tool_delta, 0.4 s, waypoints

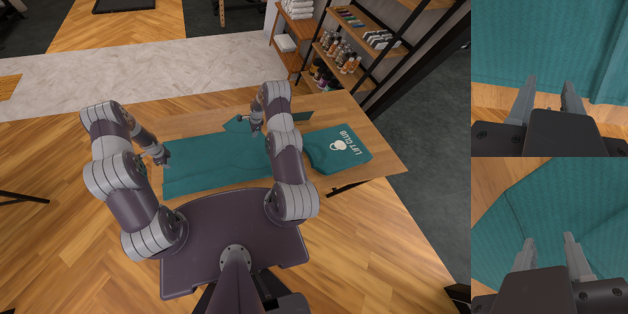R 111 799 574, 0 100 0, 20 0 -98, 39. L -379 799 367, 0 100 -1, 20 -1 -98, 36. Base. Camera 869, 0 89 45, 100 0 0

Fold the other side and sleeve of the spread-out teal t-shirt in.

R488441503501499500500 L507460503500500500500 B501500500
